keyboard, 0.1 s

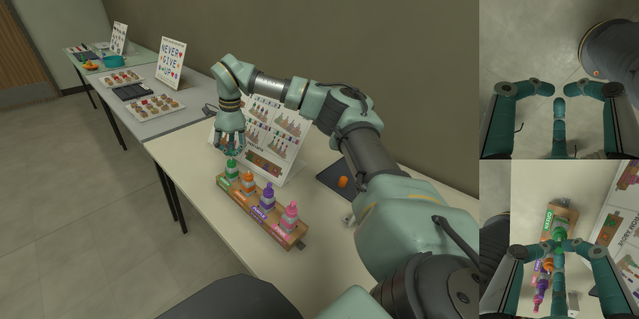R -27 408 533, -1 100 0, 89 1 45, 9, tips 0 -13 146, 11 6 146, -11 6 146. L -438 364 84, 0 100 0, 94 0 35, 15, tips 0 16 132, 14 -8 132, -14 -8 132. Base. Camera 571, 0 64 77, 100 0 0

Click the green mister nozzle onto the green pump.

R> f2 x9
